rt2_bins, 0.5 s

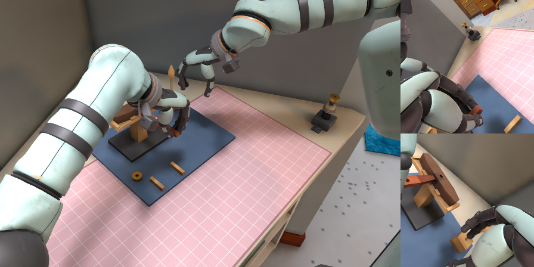R 611 -141 137, 0 0 -100, 92 39 0, 44, tips 13 11 105, 20 68 106, 6 68 106. L 539 -28 121, -1 -4 -100, -5 100 -4, 6, tips 14 -28 105, 18 -47 105, 4 -47 105. Camera 168 254 566, 52 -50 -69, -64 -77 7

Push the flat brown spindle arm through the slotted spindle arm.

0 128 128 128 128 128 128 113 128 128 128 128 128 128 128 128 128 149 130 126 134 122 120 255 128 128 128 128 128 128 128 128 128
